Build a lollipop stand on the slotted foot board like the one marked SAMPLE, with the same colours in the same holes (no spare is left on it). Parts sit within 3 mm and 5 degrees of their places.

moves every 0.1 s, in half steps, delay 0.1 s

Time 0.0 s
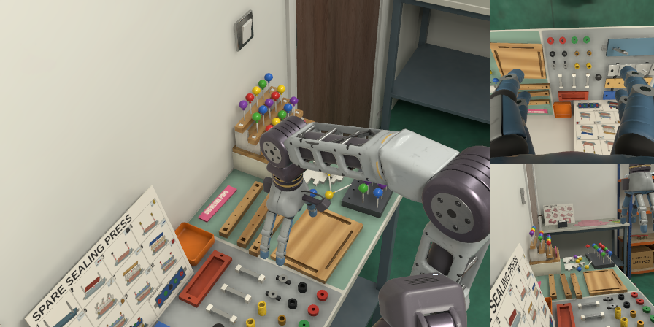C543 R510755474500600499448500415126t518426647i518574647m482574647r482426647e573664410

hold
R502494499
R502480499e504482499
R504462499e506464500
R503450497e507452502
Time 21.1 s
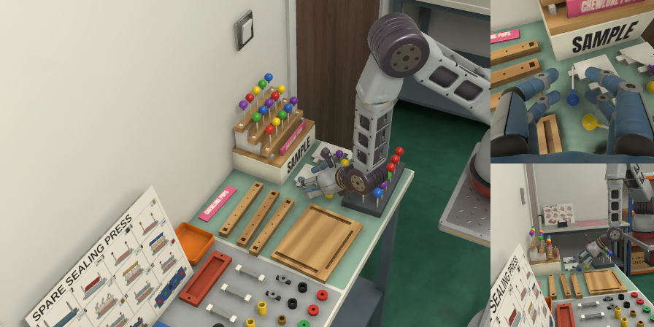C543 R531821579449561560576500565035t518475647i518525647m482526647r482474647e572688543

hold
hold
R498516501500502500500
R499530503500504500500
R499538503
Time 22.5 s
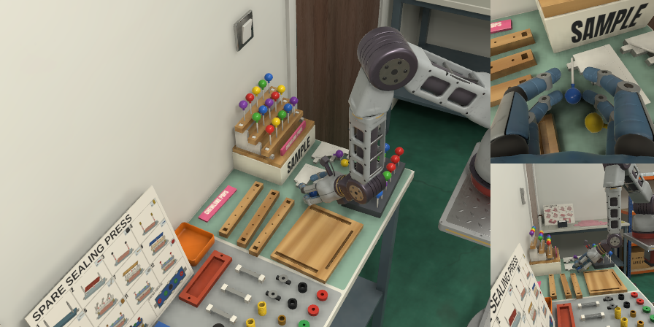C543 R531828579450561561577500564026t518479647i518521647m482522647r482478647e568695542

Rt500505500i500495500m500495500r500505500
Rt500505500i500495500m500499500r500501500
Rt500505500i500494500
Rt500505500i500494500
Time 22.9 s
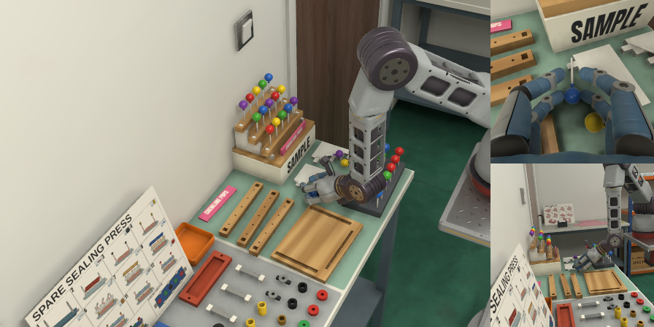C543 R531828579450561561577500564015t518485647i518516647m482520647r482480647e568695542

Rt500505500i500494500
Rt500505500i500494500
Rt500505500i500494500
Rt500505500i500494500
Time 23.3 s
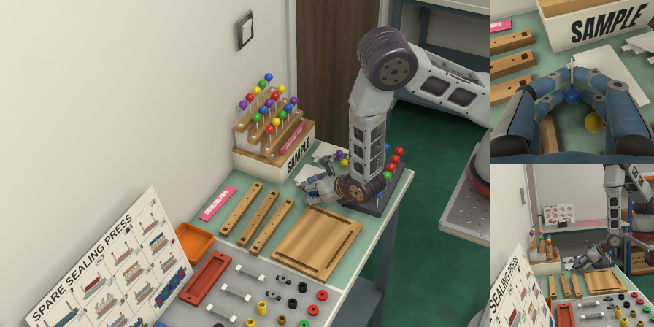C543 R531828579449561561577500564001t518492647i518509647m482520647r482480647e568695542

Rt500502498i500496497m500494498r500506498
Rt500505497i500492495m500489496r500511496
Rt500501498i500496497m500494498r500506498
hold
Ri500497499
hold
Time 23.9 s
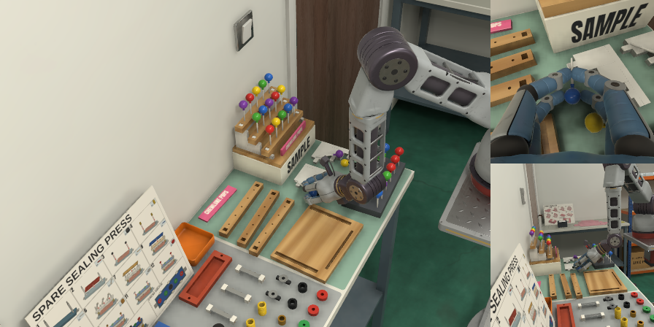C543 R531828579449561561577500564000t518493646i518506646m482519646r482481646e568695542

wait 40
R500476500
R502452499498500501500
R509444497484500497500
R516458497467500490500
R521468499452500483500
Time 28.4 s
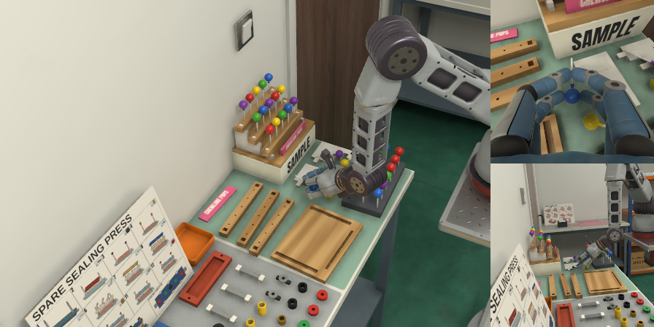C543 R532820578450566556577503564000t518493646i518506646m482519646r482481646e577682546

R525476498442498480500
R528478497438496475500
R528480497442494473500
R520484497459494478500
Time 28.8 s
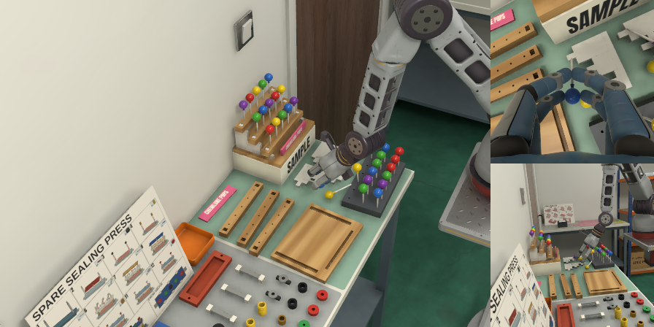C543 R538815576463590522578517561000t518493646i518506646m482519646r482481646e592669561

R512492498476496485500
R508496499486496490500
R509498501489496493500
R506498500490498495500
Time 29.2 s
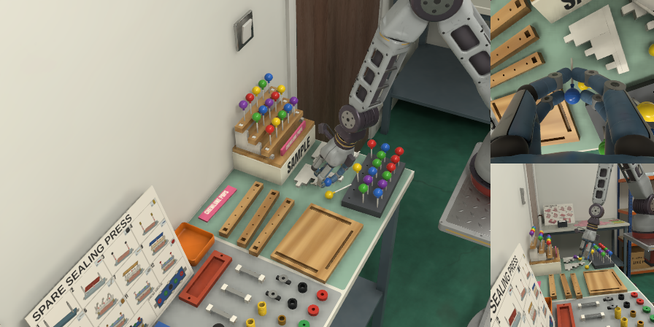C543 R540814576469595509577519560000t518493646i518506646m482519646r482481646e595667565

R500496494488496496500
R501496496487496494500
R506496500490498491500
R510496503492498490500
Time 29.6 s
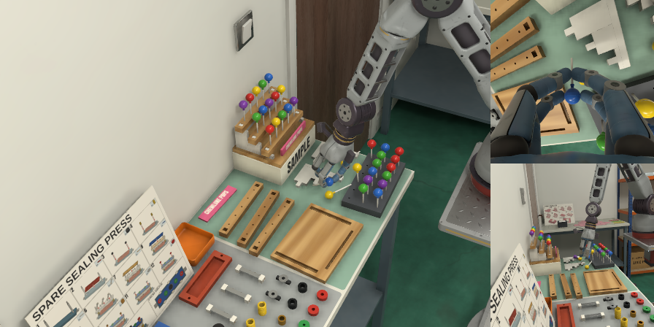C543 R541814575473596501577521561000t518493646i518506646m482519646r482481646e596666567

R507496502490498491500
R510492499482492483500
R520488495468484469500
R525484493462478458500
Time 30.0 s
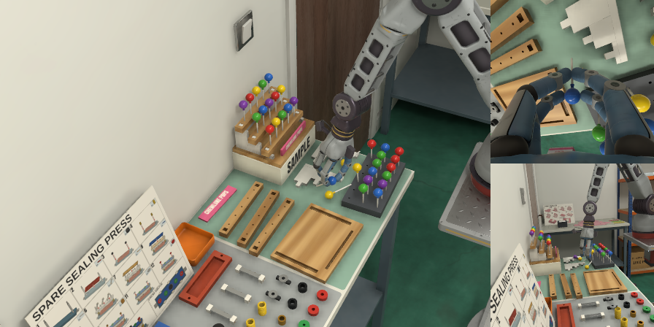C543 R543812574483598491576519562000t518493646i518506646m482519646r482481646e596667571

R525486493465474453500
R523486492470470449500
R521488495474468448500
R519490494479468450500
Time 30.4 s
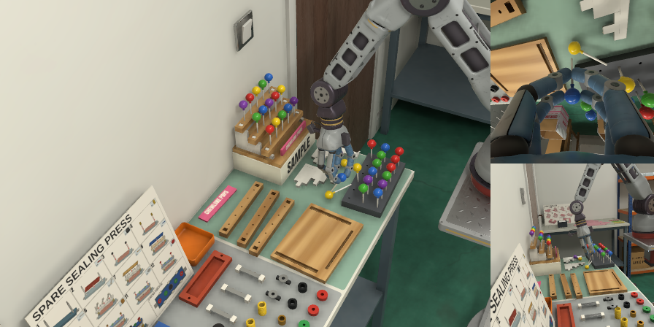C543 R549809572518593469569511571000t518493646i518506646m482519646r482481646e588674576

R516494492484470453500
R511506494490478465500
R505520496495488480500
R505520496
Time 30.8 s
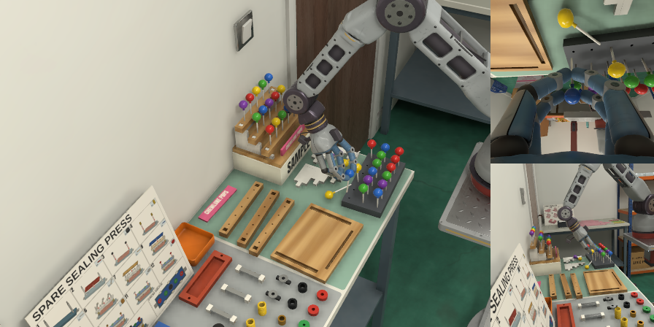C543 R553808571548581466557501582000t518493646i518506646m482519646r482481646e578684577

R502512499
R501502502500500500500
R498500501
hold
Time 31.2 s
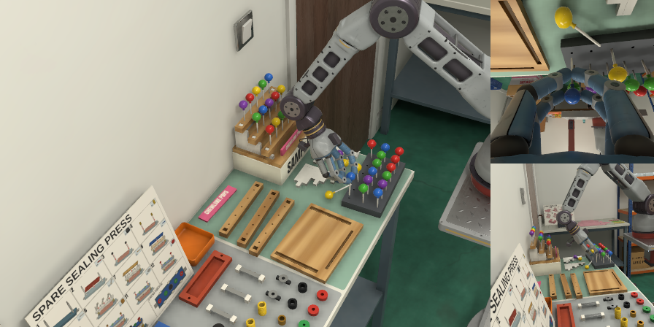C543 R553810571550580466556500583000t518493646i518506646m482519646r482481646e577685577

hold
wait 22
R496506506
R492510509
R494510506
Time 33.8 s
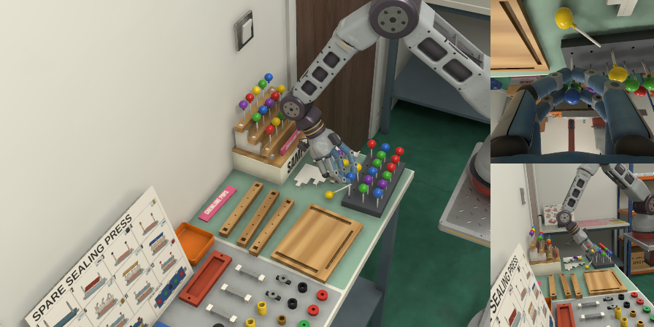C543 R553811571550580466556500583000t518493646i518506646m482519646r482481646e576686578

R500506500
hold
hold
hold
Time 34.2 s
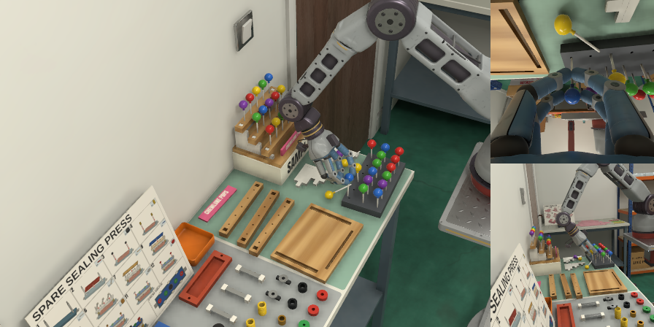C543 R553812572550580466556500583000t518493646i518506646m482519646r482481646e576686578

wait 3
R502502499
R504504499
R506506498
R505504496
R505504496
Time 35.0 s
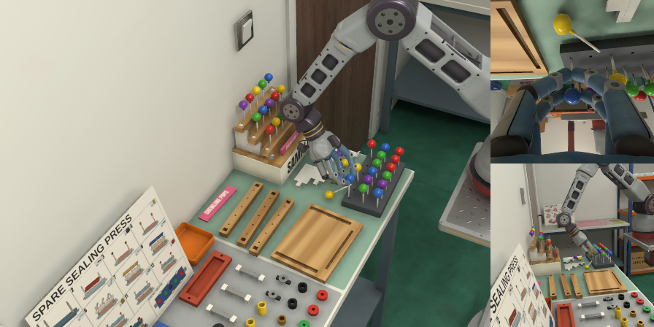C543 R553813571550580466556500583000t518493646i518506646m482519646r482481646e576686578

R505504496
R504506499
R502506499
R500506500
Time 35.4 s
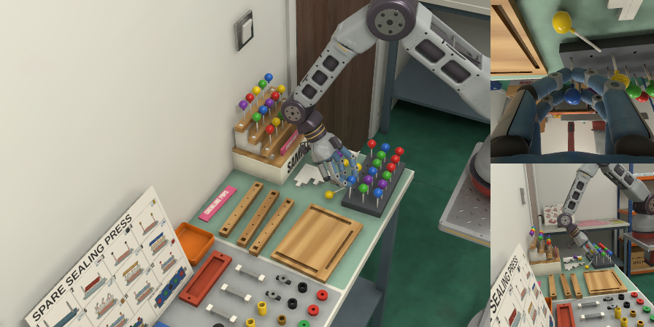C543 R554814571550580466556500583000t518493646i518506646m482519646r482481646e576687578

R500508500
R498510501
R496510501499498498500
R496510501499498496500
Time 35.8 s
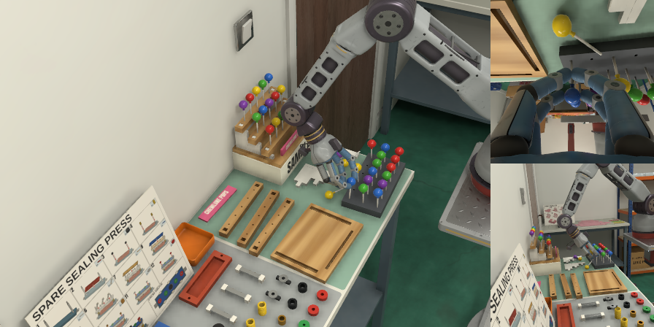C543 R554816571550580466556500583000t518493646i518506646m482519646r482481646e575688578

R498508501
R498506501
R498504501
R500506500
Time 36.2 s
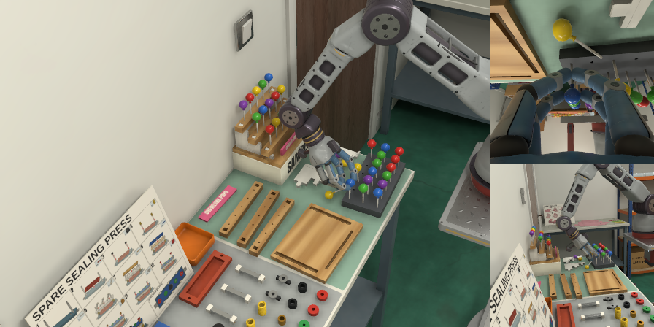C543 R553817571552579466555499583000t518493646i518506646m482519646r482481646e573690578

hold
R500506500
hold
R500500500
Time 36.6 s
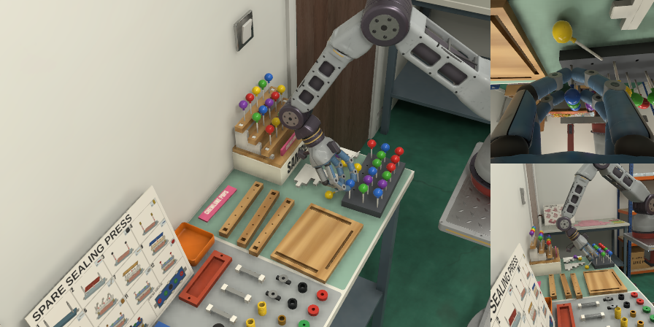C543 R553818571552579466555499583000t518493646i518506646m482519646r482481646e573690578

hold
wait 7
Rt500501500i500498499m500495499r500505499
Rt500495500i500505500m500498499r500502499
Rt500488501i500513501m500503500r500497500
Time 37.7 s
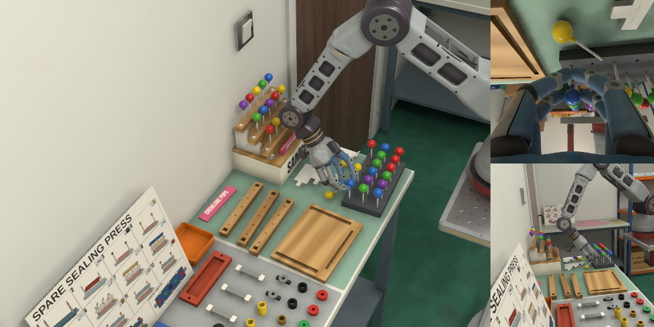C543 R554818571552579466555499583000t518492646i518507646m482519646r482481646e573690578

Rt500485501i500517501m500504500r500496500
Rm500504500r500496500
hold
hold
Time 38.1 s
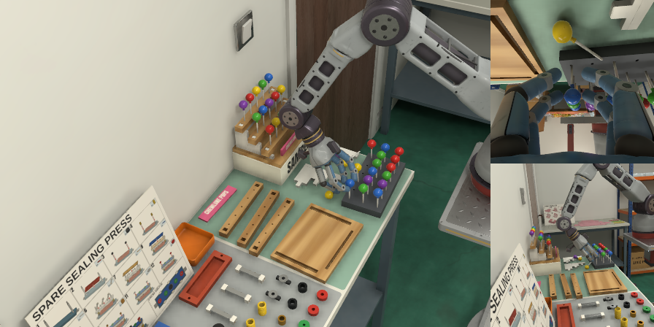C543 R554818571552579466555499583029t518477647i518523647m482523646r482477646e573690578

hold
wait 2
R499476503499498503500t500497500i500502500m500502500r500498500
R497454503498492505500t500494500i500506500m500506500r500494500
R496448506491476516500t500491500i500509500m500509500r500491500
